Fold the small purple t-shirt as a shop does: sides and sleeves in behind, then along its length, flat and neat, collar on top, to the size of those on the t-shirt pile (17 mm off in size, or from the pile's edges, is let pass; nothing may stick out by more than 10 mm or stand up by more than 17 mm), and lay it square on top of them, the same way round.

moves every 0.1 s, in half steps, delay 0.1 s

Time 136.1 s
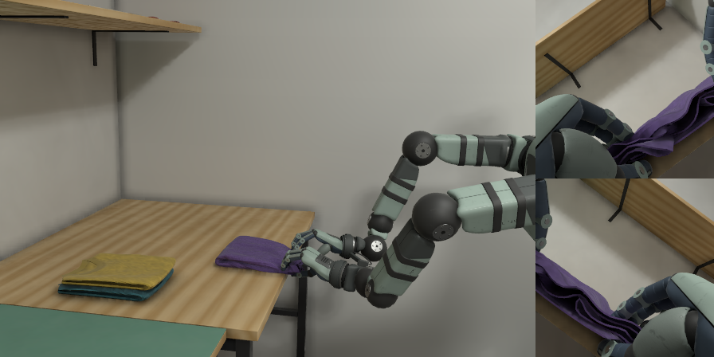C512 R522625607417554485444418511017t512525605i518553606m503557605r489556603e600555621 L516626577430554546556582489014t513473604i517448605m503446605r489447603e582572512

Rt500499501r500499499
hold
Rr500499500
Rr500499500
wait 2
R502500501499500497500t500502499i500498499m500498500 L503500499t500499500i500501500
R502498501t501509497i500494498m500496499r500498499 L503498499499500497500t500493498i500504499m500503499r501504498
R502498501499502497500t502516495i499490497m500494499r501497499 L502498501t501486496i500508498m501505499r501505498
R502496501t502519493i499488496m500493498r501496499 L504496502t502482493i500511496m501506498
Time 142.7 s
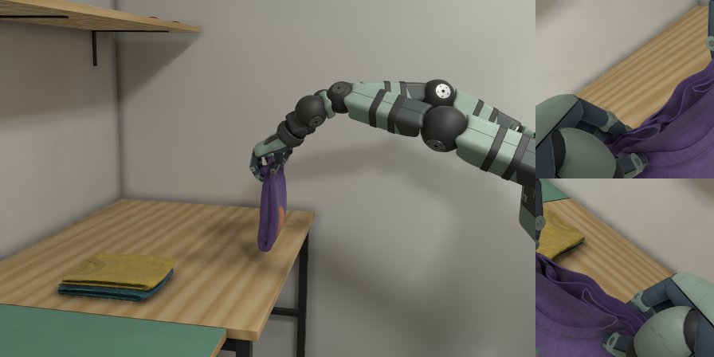C512 R507566610491595471402497520004t512533604i517548606m503549605r489548601e610523623 L501566581502595531598504480002t513466603i518451605m503450605r490452601e590533537

R505484498i499486494 L506482496499500497500e502518519
L506494496
hold
hold
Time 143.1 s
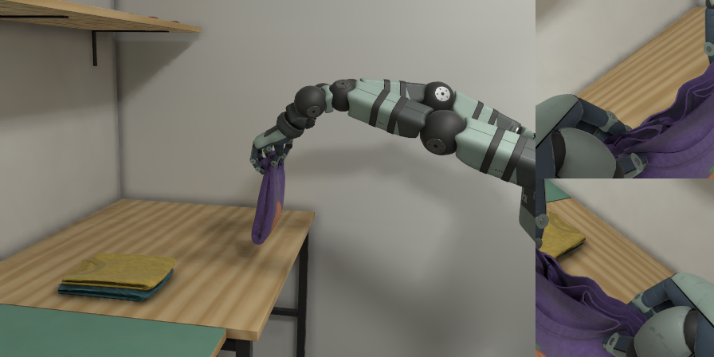C512 R507564610491595470402497520004t512533604i516548606m503549605r489548601e609523623 L501564581503595531598503480002t513466603i518451605m503450605r490452601e590535539

hold
hold
R505498498
R507498499
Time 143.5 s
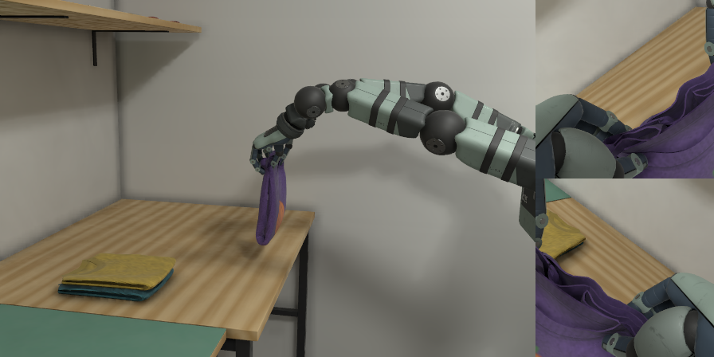C512 R507564610491595470402497520004t512533604i516548606m503549605r489548601e609523623 L501564581503595531598503480002t513466603i518451605m503450605r490452601e590535539

hold
hold
hold
hold
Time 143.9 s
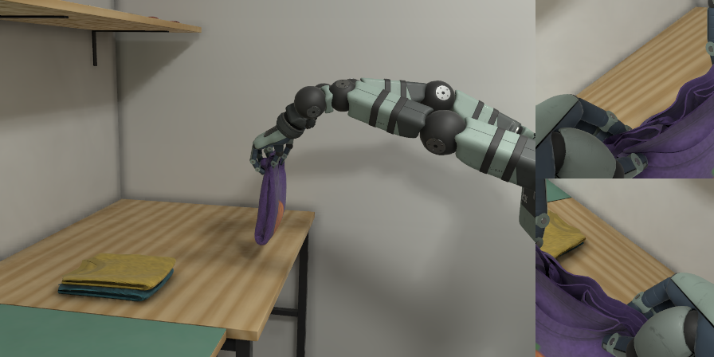C512 R507564610491595470402497520004t512533604i516548606m503549605r489548601e610523623 L501564581503595531598503480002t513466603i518451605m503450605r490452601e590535539

hold
hold
hold
hold
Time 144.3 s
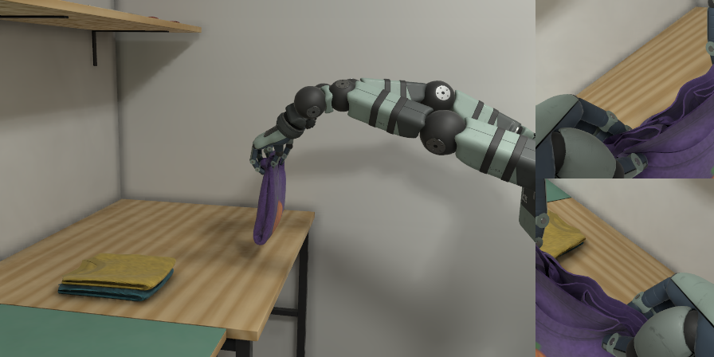C512 R507564610491595470402497520004t512533604i516548606m503549605r489548601e610523623 L501564581503595531598503480002t513466603i518451605m503450605r490452601e590535539

R517500493 L516502490e498480477
R529500485 L528504483501500498500e495458446
R539496479501502498500 L540498477
R543496476 L545498475
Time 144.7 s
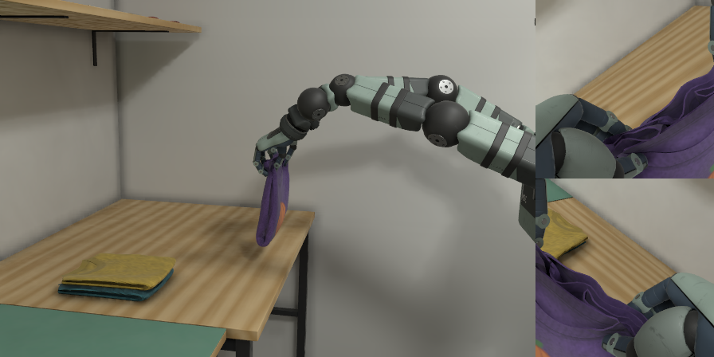C512 R512564608491595470402498521004t512533604i516548606m503549605r489548601e614517625 L505565579504595531598503480002t513466603i518451605m503450605r490452601e590527528

R545500477 L546500474498502499500
R547500476 L547502476
R549500477498502499500 L552500476
R553498474e525478512 L554500475501502498500
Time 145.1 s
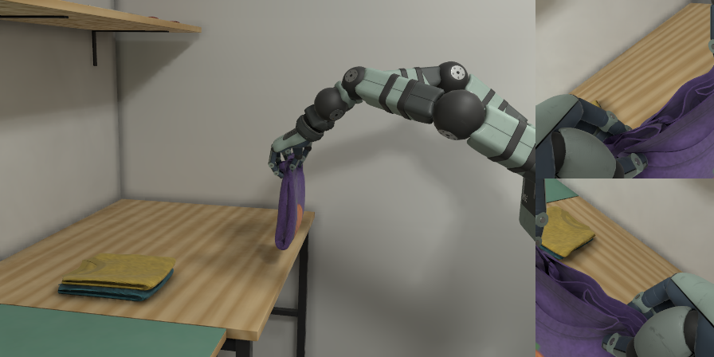C512 R521565602492595470402498522004t512533604i516548606m503549605r489548601e620509627 L514565573504595530598503479002t513466603i518451605m503450605r490452601e590523510

R556498472e527478513 L556500472
R559500471501502498500e528476507 L557500470
R560500469 L557498470498502499500
R561498467 L558500468498504499500
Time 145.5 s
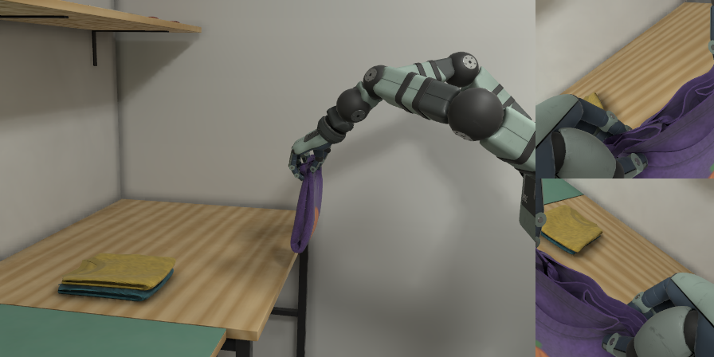C512 R533565596492595470403499523004t512533604i516548606m503549605r489548601e627503630 L526565567505595530598502478002t513466603i518451605m503450605r490452601e592522496

R562498468 L560500469
R562500468498502499500 L562500468501502498500
R564500469 L563500466499502497500
R563500466501502498500 L561498467
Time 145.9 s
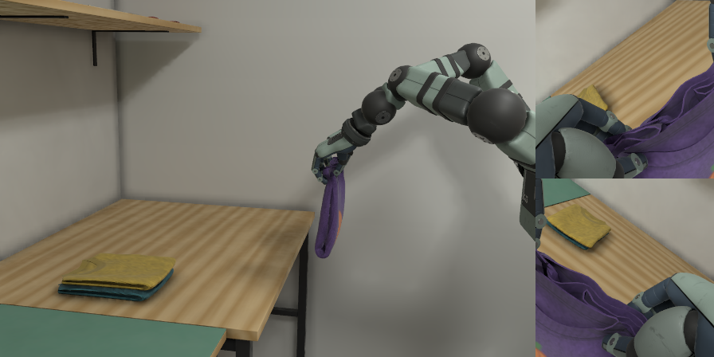C512 R546565589492595470403499524004t512533604i516548606m503549605r489548601e635498630 L539565560506595530597502476002t513466603i518451605m503451605r490452601e597521483

R562498468501502498500 L561498467499502497500e517508455
R563500466 L561498467
R562500468 L560500469
R561500470501502498500 L559500471500502500500
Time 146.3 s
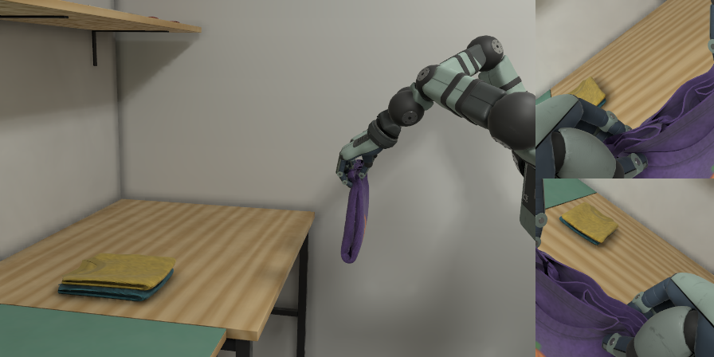C512 R559565582492595470403499525004t512533604i516548606m503549605r489548601e641493628 L551565553507595530597501475002t513466603i518451605m503451605r490452601e602523473

R561498472499502497500 L559498471
R559500471e515494501 L557498470499502497500
R556500472498502499500e508500506 L553498473
R553500474e502502505 L552500476
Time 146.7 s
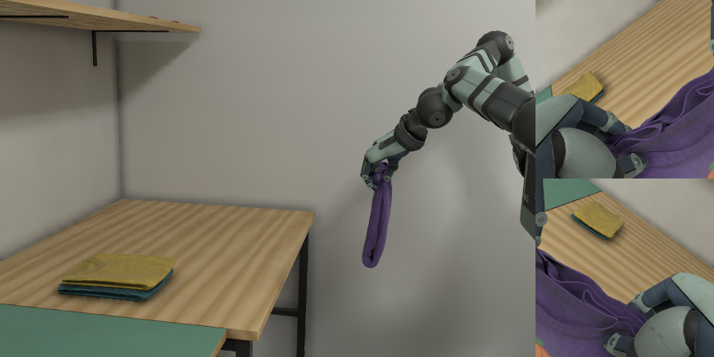C512 R572565575492595470404500526004t512533604i516548606m503549605r489548601e646491628 L563564546508595530597500474002t513466603i518451605m503451605r490452601e608524465

R549498477e499502506 L550500475498502499500e532498471
R549498477e496502505 L547498476
R546500478501502498500e493504501 L544498479
R541500480e489504499 L538498481501502498500
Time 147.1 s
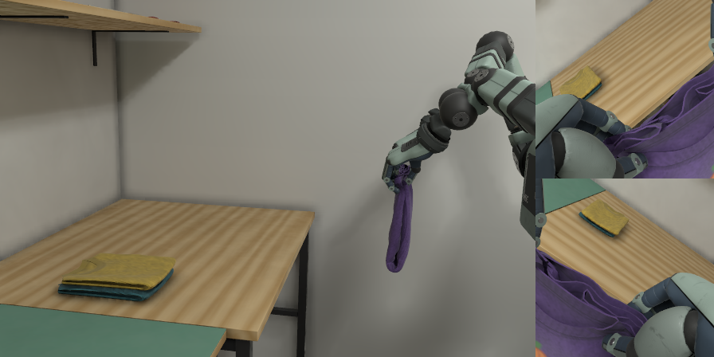C512 R582565570492595470404501527004t512533604i516548606m503549605r489548601e645492629 L573564541508595530596500473002t513466603i518451605m503451605r490452601e614525459

R535500484e489504499 L533498483
R531500486e495500497 L529498485
R519500494 L519500494
R509498500
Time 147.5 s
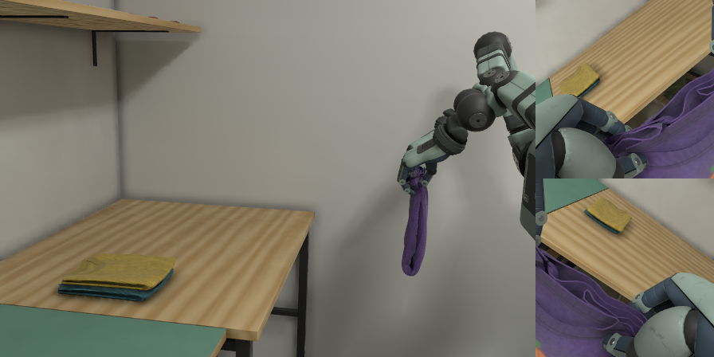C512 R587565567492595470404501528004t512533604i516548606m503549605r489548601e644492628 L579565538509595530596500473002t513466603i518451605m503451605r490452601e617526455

hold
hold
L504498502
hold
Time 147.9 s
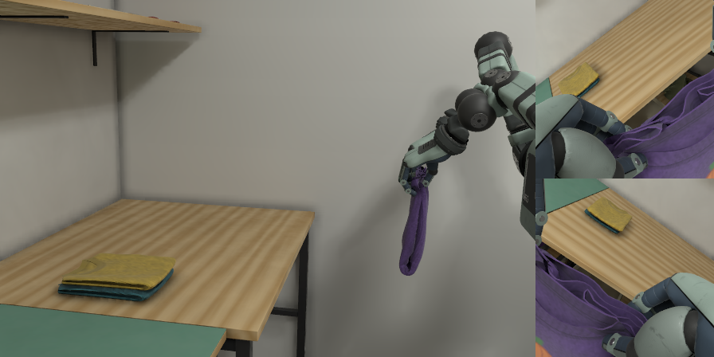C512 R587565567493595470404501528004t512533604i516548606m503549605r489548601e645492628 L579565538509595530596499473002t513466603i518451605m503451605r490452601e617526455

R502498501
R501498503
hold
hold
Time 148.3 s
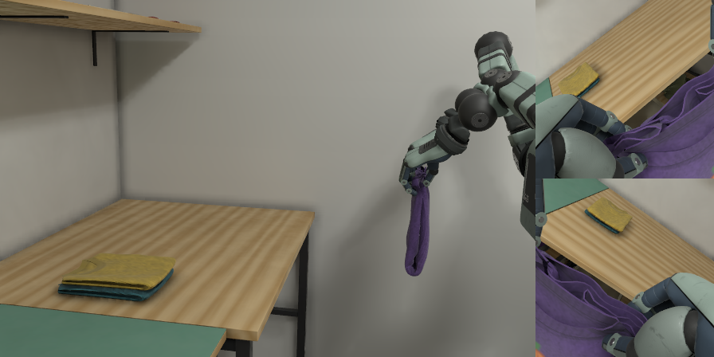C512 R587565567493595470404501528004t512533604i516548606m503549605r489548601e645492628 L579565538509595530596500473002t513466603i518451605m503451605r490452601e617526455

hold
hold
hold
hold
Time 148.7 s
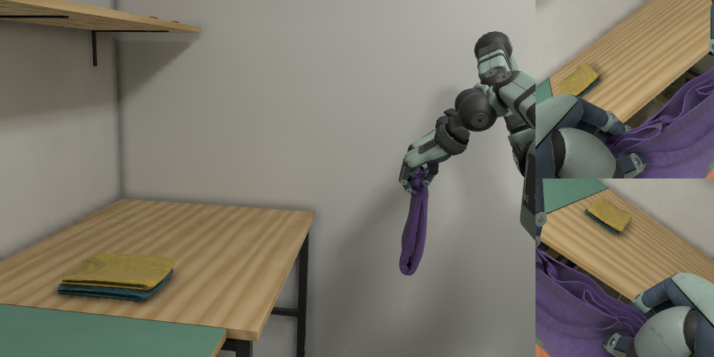C512 R587565567493595470404501528004t512533604i516548606m503549605r489548601e645492628 L579565538509595530596500473002t513466603i518451605m503451605r490452601e617526455

hold
hold
hold
hold
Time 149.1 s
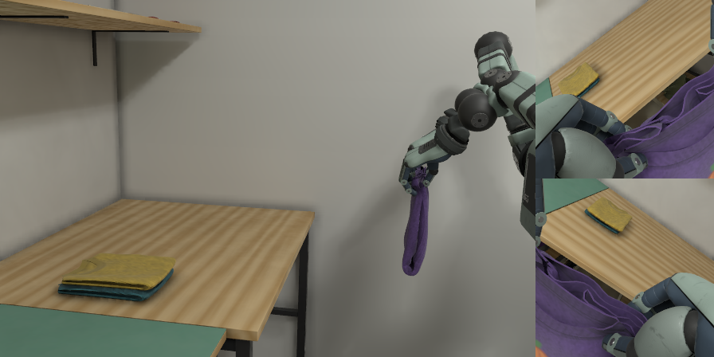C512 R587565567493595470404501528004t512533604i516548606m503549605r489548601e645492628 L579565538509595530596500473002t513466603i518451605m503451605r490452601e617526455

hold
hold
hold
hold
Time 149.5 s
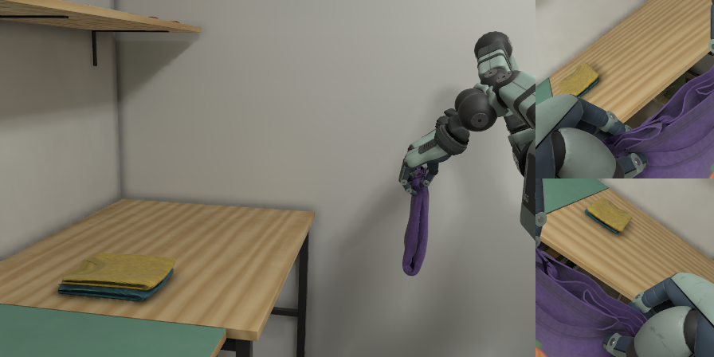C512 R587565567493595470404501528004t512533604i516548606m503549605r489548601e645492628 L579565538509595530596500473002t513466603i518451605m503451605r490452601e617526455

hold
B502500500
B507501501
B514502502
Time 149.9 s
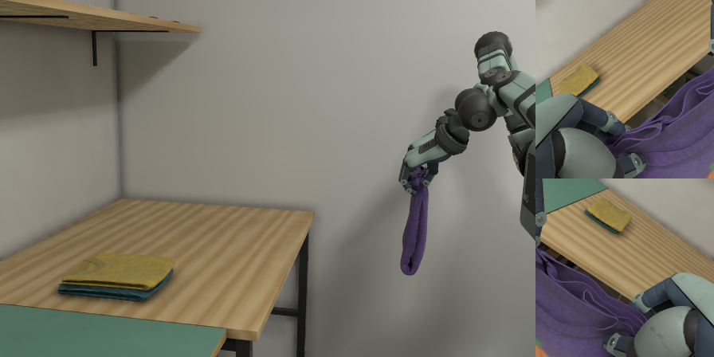C512 R587564567492595470404501527004t512533604i516548606m503549605r489548601e643492628 L578564538509595530596500473002t513466603i518451605m503451605r490452601e616526456

B522502503
B529503504
B536504505
B542505505
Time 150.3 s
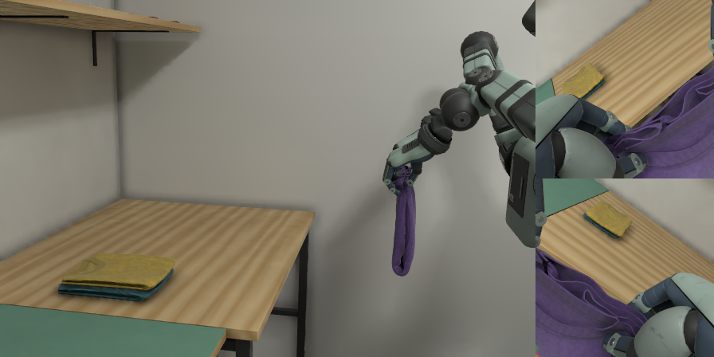C512 R572565567493595470403501526004t512533604i516548606m503549605r489548601e631492629 L564564538509595530597500474002t513466603i518451605m503451605r490452601e606526456

B547505506
B551506507
B555506507
B558506507
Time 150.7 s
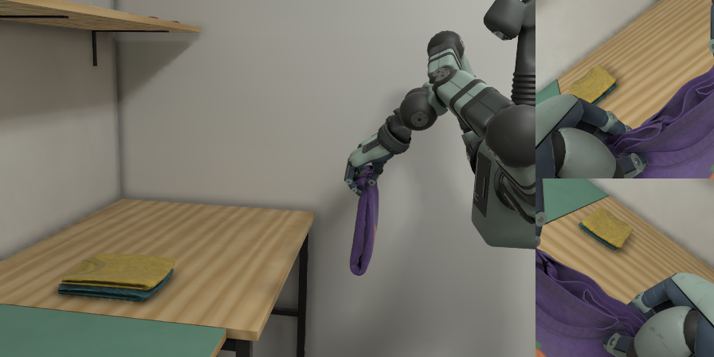C512 R552565566494595470403501525004t512533604i516548606m503549605r489548601e607492629 L545564537508595530597500476002t513466603i518451605m503451605r490452601e586526456

B560507508
B562507509
B562507509
B562507508
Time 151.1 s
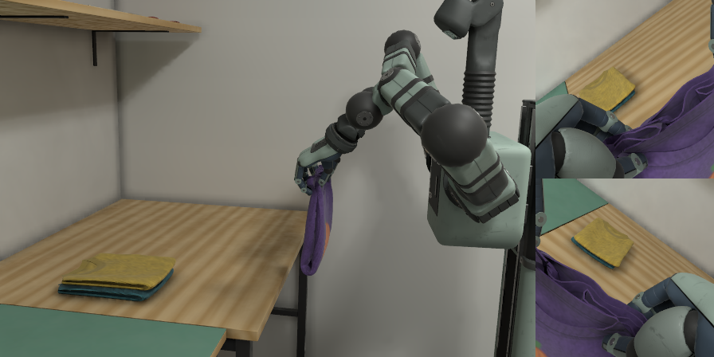C512 R522565564495595470402501522004t512533604i516548606m503549605r489548601e579492629 L515565535507595530598499478002t513466603i518451605m503451605r490452601e562526455

L504498502 B561507508
B559507508
B556506507
B552506507
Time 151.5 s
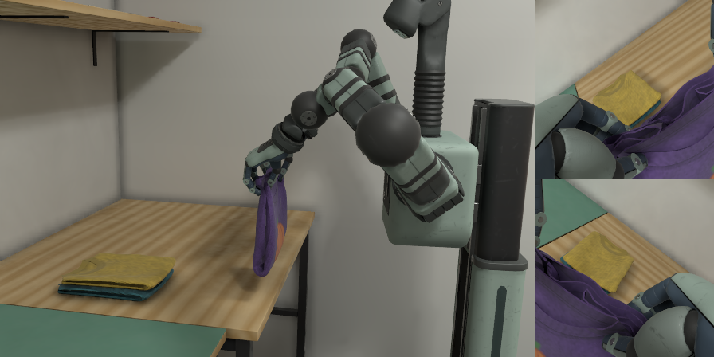C512 R500565562495595470402501520004t512533604i516548606m503549605r489548601e552492628 L494565533507595531598499480002t513466603i518451605m503451605r490452601e539526454

B547505506
R504498502 B542505506
B536504505
B531503504
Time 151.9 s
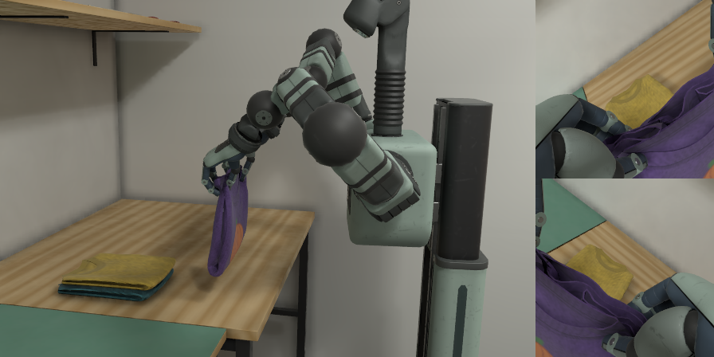C512 R481565561496595470402501518004t512533604i516548606m503549605r489548601e532492627 L475565531506595531598499482002t513466603i518451605m503451605r490452601e522526453

B523502503
B516502502
B509501501
hold
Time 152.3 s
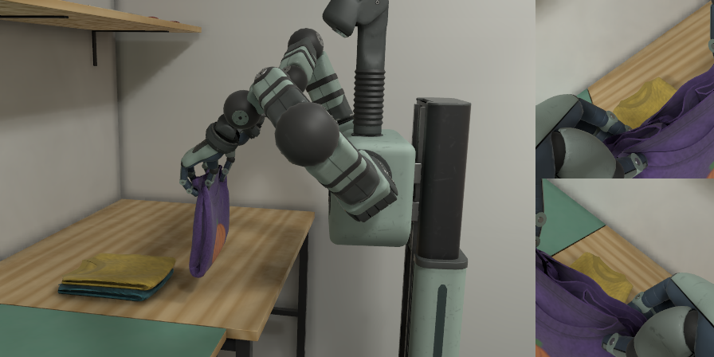C512 R473565560496595470402501517004t512533604i516548606m503549605r489548601e524492627 L468565530506595531598499483002t513466603i518451605m503451605r490452601e515526452

hold
hold
hold
hold
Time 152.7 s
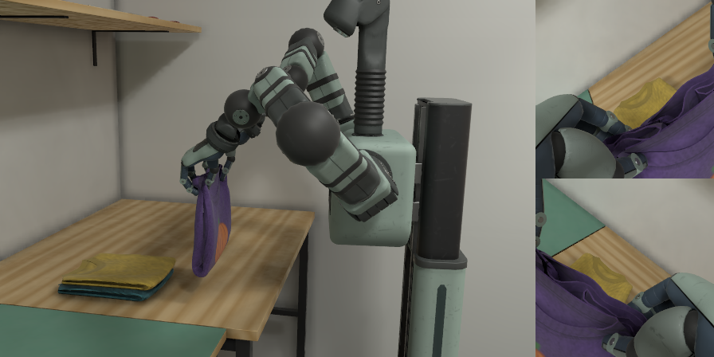C512 R474565560496595470402501517004t512533604i516548606m503549605r489548601e524492627 L468564531506595531598500483002t513466603i518451605m503451605r490452601e515526452

hold
hold
hold
hold
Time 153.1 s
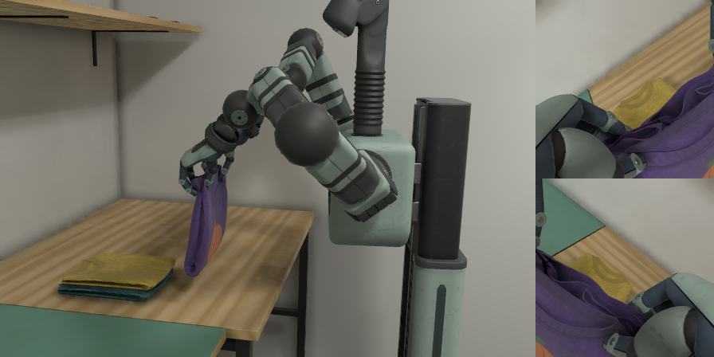C512 R473565560496595470402501517004t512533604i516548606m503549605r489548601e524492627 L468565531506595531598499483002t513466603i518451605m503451605r490452601e515526452

hold
hold
hold
hold
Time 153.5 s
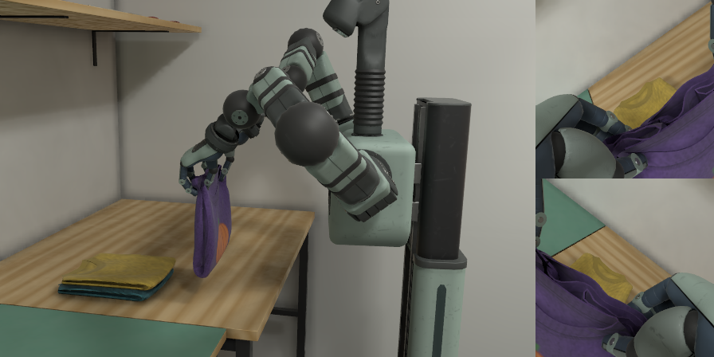C512 R473565560496595470402501517004t512533604i516548606m503549605r489548601e524492627 L468565531506595531598500483002t513466603i518451605m503451605r490452601e515526452

hold
hold
hold
hold
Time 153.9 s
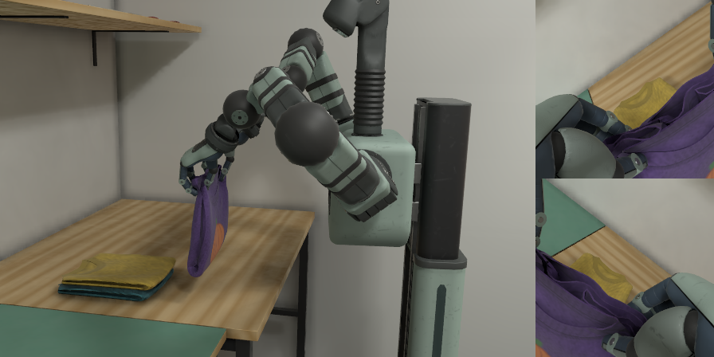C512 R473565560496595470402501517004t512533604i516548606m503549605r489548601e524492627 L468565531506595531598500483002t513466603i518451605m503451605r490452601e515526452

hold
hold
hold
hold
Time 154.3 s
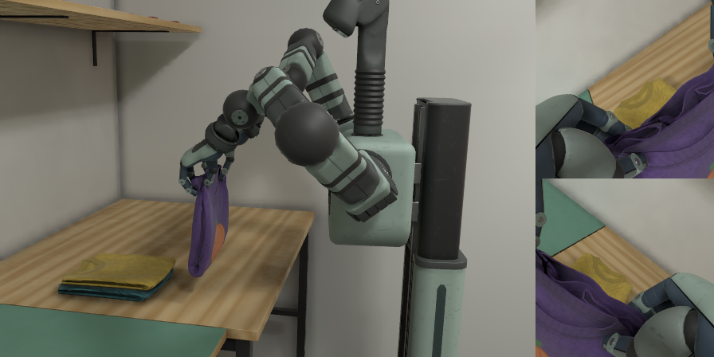C512 R473565560496595470402501517004t512533604i516548606m503549605r489548601e524492627 L468565531506595531598500483002t513466603i518451605m503451605r490452601e515526452

hold
hold
hold
hold
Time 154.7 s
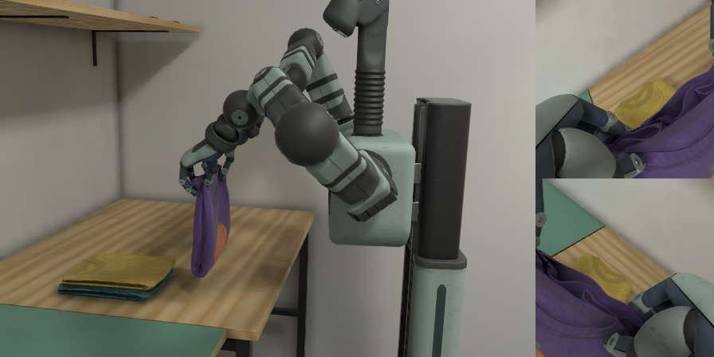C512 R473565560496595470402501517004t512533604i516548606m503549605r489548601e524492627 L468565531506595531598500483002t513466603i518451605m503451605r490452601e515526452

hold
hold
hold
B502500500
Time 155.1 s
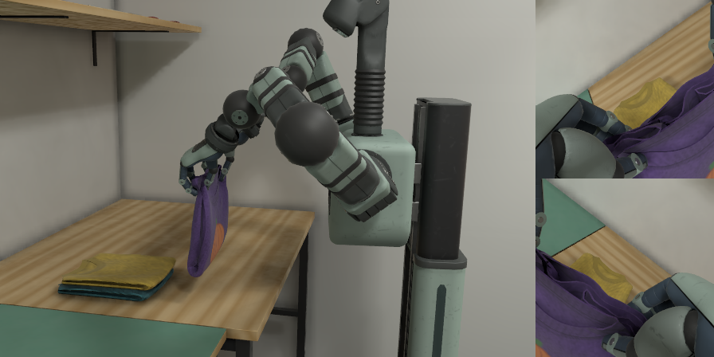C512 R473565560496595470402501517004t512533604i516548606m503549605r489548601e524492627 L468565531506595531598500483002t513466603i518451605m503451605r490452601e515526452

B511500500
B524499499
B536498498
B541498498
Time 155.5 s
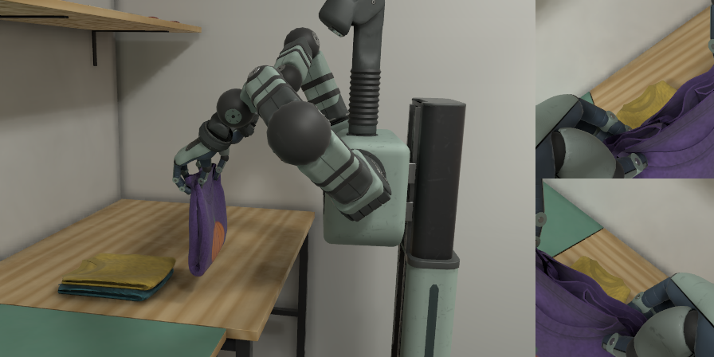C512 R466564561495595470402501518004t512533604i516548606m503549605r489548601e515492628 L460564532505595531598500482002t513466603i518451605m503451605r490452601e506526454

B537498499
B524499499
hold
hold
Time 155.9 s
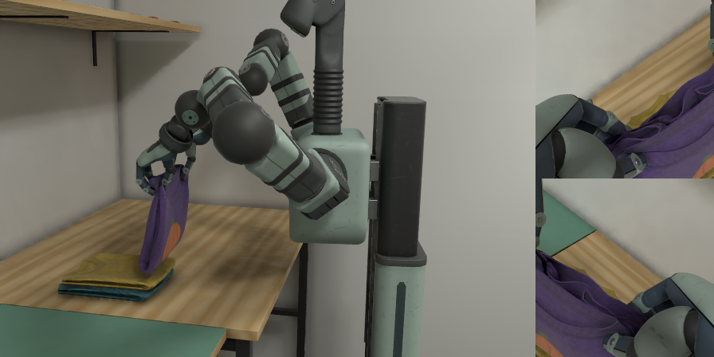C512 R452565563496595470402502518004t512533604i516548606m503549605r489548601e505492630 L447565534507595531598499482002t513466603i518451605m503451605r490452601e495526455

hold
hold
hold
hold
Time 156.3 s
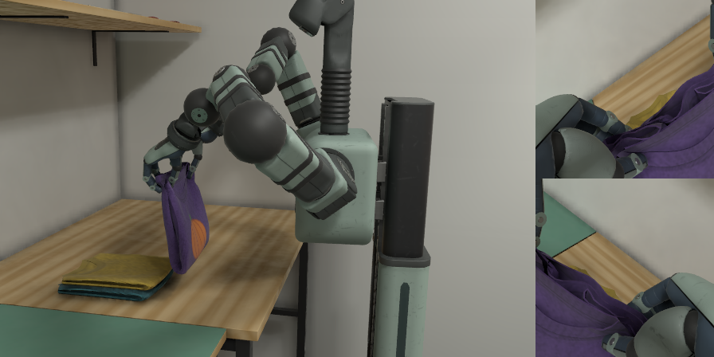C512 R454565563496595470402501518004t512533604i516548606m503549605r489548601e505492630 L448565534506595531598499482002t513466603i518451605m503451605r490452601e495526455

hold
hold
hold
hold
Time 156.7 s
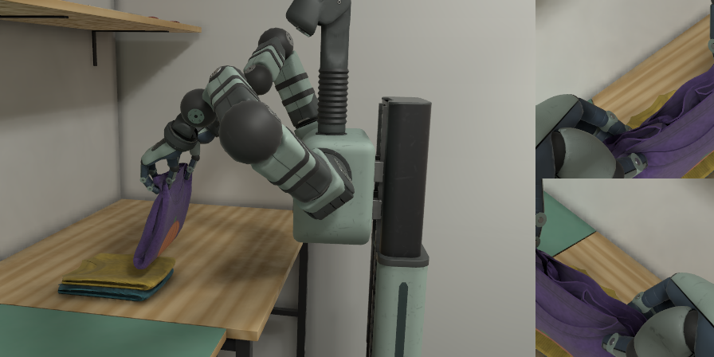C512 R454565563495595470402501518004t512533604i516548606m503549605r489548601e505492630 L449564534506595531598500482002t513466603i518451605m503451605r490452601e495526455

hold
hold
hold
hold
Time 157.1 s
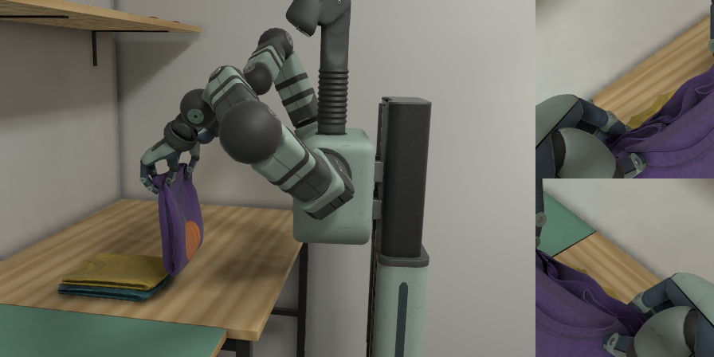C512 R454565563496595470402501518004t512533604i516548606m503549605r489548601e505492630 L448565534506595531598499482002t513466603i518451605m503451605r490452601e495526455

hold
hold
hold
hold
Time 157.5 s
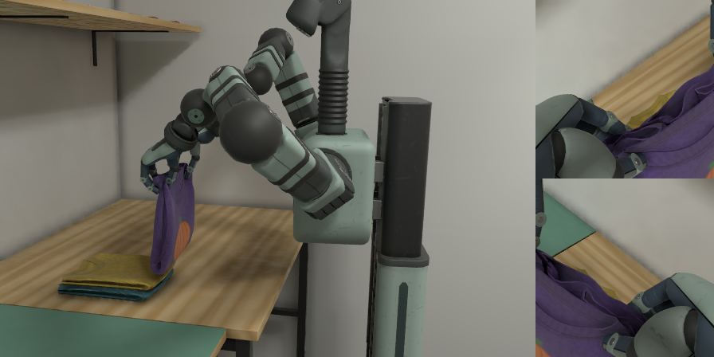C512 R454565563496595470402501518004t512533604i516548606m503549605r489548601e505492630 L448565534506595531598500482002t513466603i518451605m503451605r490452601e495526455

hold
hold
hold
hold
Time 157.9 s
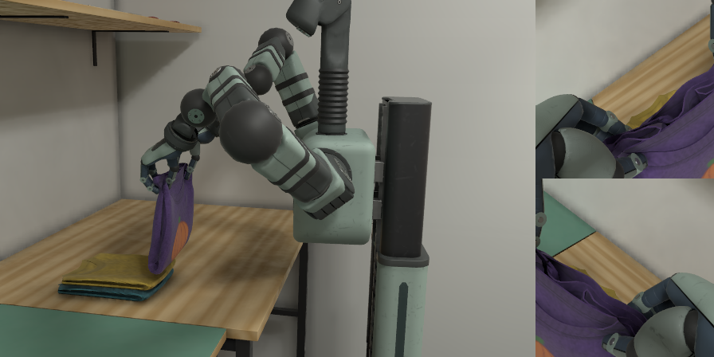C512 R454565563496595470402501518004t512533604i516548606m503549605r489548601e505492630 L448565534506595531598500482002t513466603i518451605m503451605r490452601e495526455

hold
hold
hold
hold
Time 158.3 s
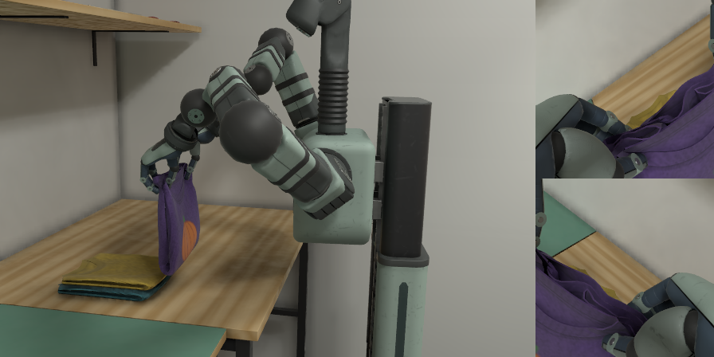C512 R454565563496595470402501518004t512533604i516548606m503549605r489548601e505492630 L449565534506595531598500482002t513466603i518451605m503451605r490452601e495526455

hold
hold
hold
hold
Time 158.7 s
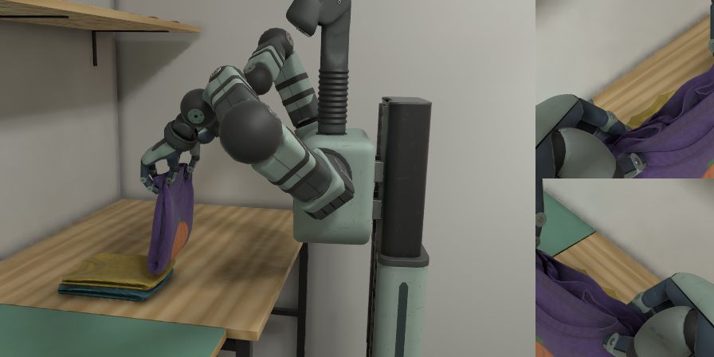C512 R454565563496595470402501518004t512533604i516548606m503549605r489548601e505492630 L448565534506595531598500482002t513466603i518451605m503451605r490452601e495526455

hold
hold
hold
hold
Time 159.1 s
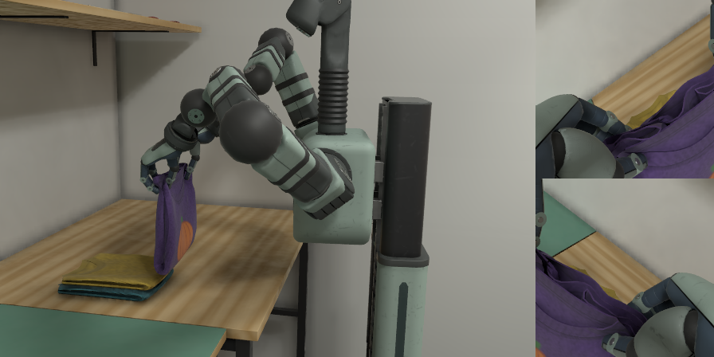C512 R454565563496595470402501518004t512533604i516548606m503549605r489548601e505492630 L449565534506595531598500482002t513466603i518451605m503451605r490452601e495526455

hold
hold
hold
hold
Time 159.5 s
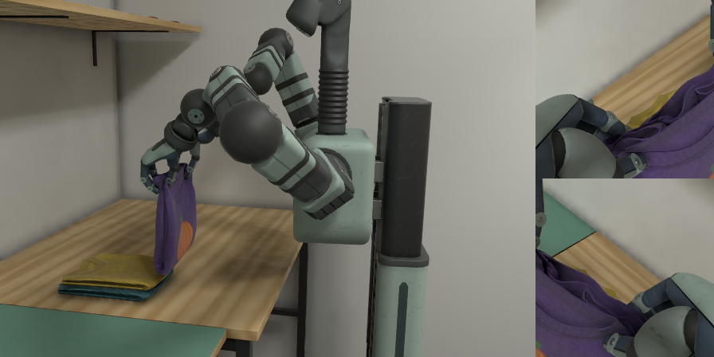C512 R454565563496595470402501518004t512533604i516548606m503549605r489548601e505492630 L449565534506595531598500482002t513466603i518451605m503451605r490452601e495526455

hold
hold
hold
hold
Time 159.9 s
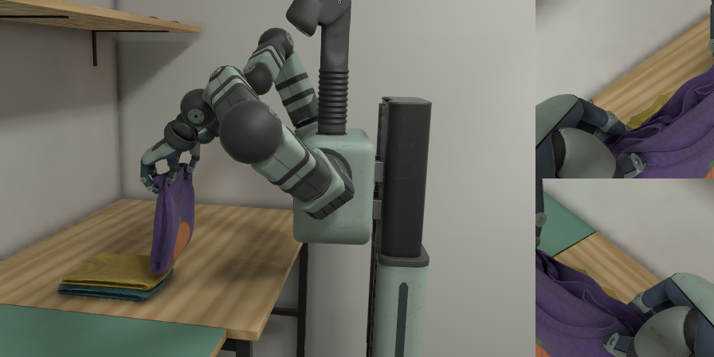C512 R454565563496595470402501518004t512533604i516548606m503549605r489548601e505492630 L449565534506595531598500482002t513466603i518451605m503451605r490452601e495526455

hold
hold
hold
hold
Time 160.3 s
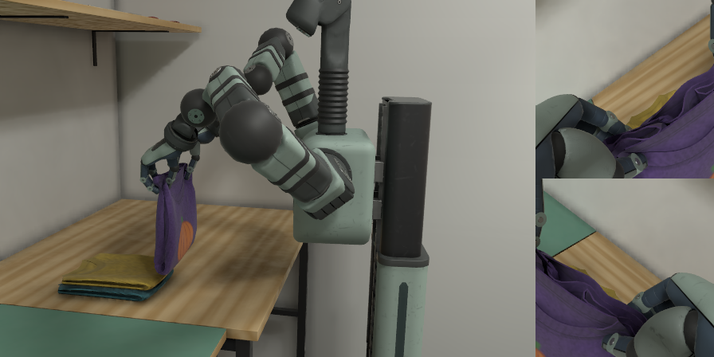C512 R454565563496595470402501518004t512533604i516548606m503549605r489548601e505492630 L449565534506595531598500482002t513466603i518451605m503451605r490452601e495526455

hold
hold
R501502498 L500504500
R498508495499502502500 L497508496499502502500
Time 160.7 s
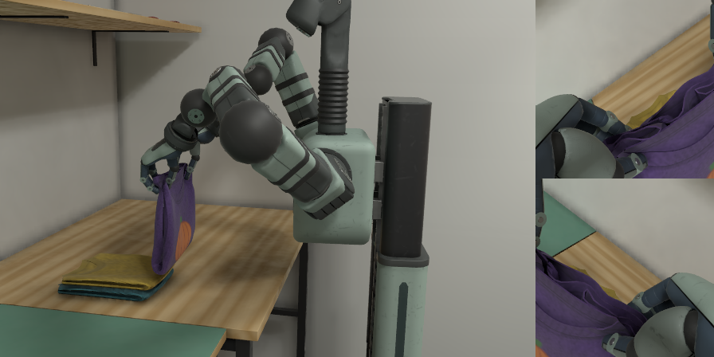C512 R454565562495595470402501518004t512533604i516548606m503549605r489548601e505492629 L448565533506595531598500482002t513466603i518451605m503451605r490452601e495526455

R495510496 L495510496
R495510496 L495510496
R496508498498502499500 L495508497499502497500
R496510498 L494508499
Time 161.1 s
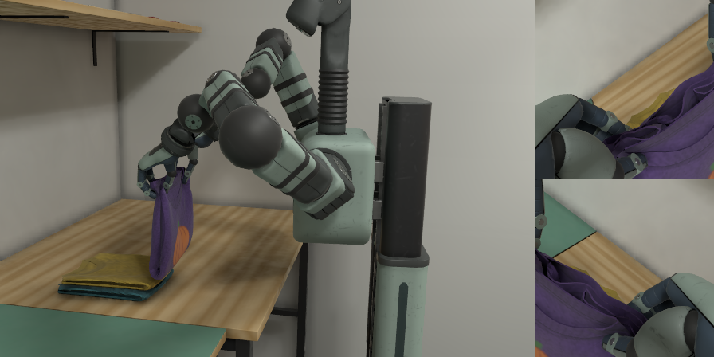C512 R453567561495595469402501519004t512533604i516548606m503549605r489548601e503492627 L447567532507595530598499481002t513466603i518451605m503451605r490452601e495528454

R496510500 L496508500499500497500
R497510501499500497500 L497510501
R497510501 L496510503499500497500
R496510503499500497500 L496512503
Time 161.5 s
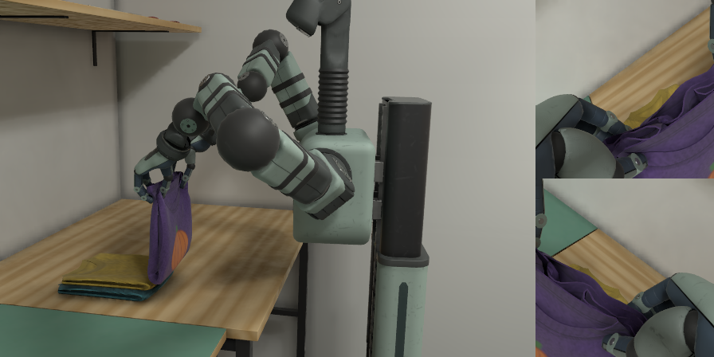C512 R451570561496595469402502520004t512533604i516548606m503549605r489548601e501493626 L446570532508595530598497481002t513466603i518451605m503451605r490452601e494529454

R496510503500502496500 L496510503499502497500
R496510503500502496500 L496510503500500496500
R496510503500500496500 L495508502500500496500
R494508504498500495500 L494508504498500495500
